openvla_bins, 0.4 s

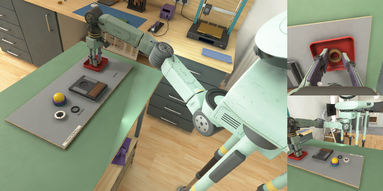R -266 -200 1023, -14 70 70, 48 -57 66, 40. Base. Camera 659, 15 -70 -70

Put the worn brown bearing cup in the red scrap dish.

128 129 128 128 128 128 64 128 128 128
